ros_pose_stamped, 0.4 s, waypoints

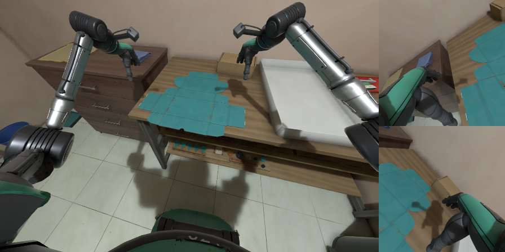R 700 -117 996, 10 3 -99, 98 15 11, 96, tips 15 -12 123, 21 106 124, 4 106 125, -13 107 122, -28 104 102. L 631 346 993, 9 2 -100, -98 -15 -10, 96, tips 15 12 123, 21 -106 124, 4 -106 125, -13 -107 122, -28 -104 102. Base. Head 9 43. Camera 145 14 1266, 61 12 -78, 16 -99 -2
right_pose: {position: {x: 0.6998, y: -0.1165, z: 0.9964}, orientation: {x: 0.649, y: 0.759, z: 0.043, w: 0.031}}
right_gripper: {position: 0.0960}
right_thumb: {thumb_x: 0.0149, thumb_y: -0.0121, thumb_z: 0.1231}
right_index: {index_x: 0.0211, index_y: 0.1057, index_z: 0.1242}
right_middle: {middle_x: 0.0039, middle_y: 0.1063, middle_z: 0.1253}
right_ring: {ring_x: -0.0125, ring_y: 0.1067, ring_z: 0.1216}
right_little: {little_x: -0.0281, little_y: 0.1044, little_z: 0.1022}
left_pose: {position: {x: 0.6307, y: 0.3461, z: 0.9934}, orientation: {x: -0.758, y: 0.651, z: -0.030, w: 0.038}}
left_gripper: {position: 0.0960}
left_thumb: {thumb_x: 0.0150, thumb_y: 0.0120, thumb_z: 0.1231}
left_index: {index_x: 0.0211, index_y: -0.1057, index_z: 0.1242}
left_middle: {middle_x: 0.0040, middle_y: -0.1062, middle_z: 0.1253}
left_ring: {ring_x: -0.0126, ring_y: -0.1069, ring_z: 0.1215}
left_little: {little_x: -0.0282, little_y: -0.1044, little_z: 0.1022}
base: {forward: 0.0000, left: 0.0000, turn_left: 0.000}
head: {pan: 0.165, tilt: 0.746}

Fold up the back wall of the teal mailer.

right_pose: {position: {x: 0.7006, y: -0.1170, z: 0.9956}, orientation: {x: 0.650, y: 0.758, z: 0.042, w: 0.030}}
right_thumb: {thumb_x: 0.0149, thumb_y: -0.0120, thumb_z: 0.1231}
right_index: {index_x: 0.0211, index_y: 0.1056, index_z: 0.1243}
right_ring: {ring_x: -0.0126, ring_y: 0.1067, ring_z: 0.1216}
left_pose: {position: {x: 0.6315, y: 0.3458, z: 0.9930}, orientation: {x: -0.758, y: 0.651, z: -0.029, w: 0.038}}
base: {forward: 0.0031, left: 0.0947, turn_left: -0.148}
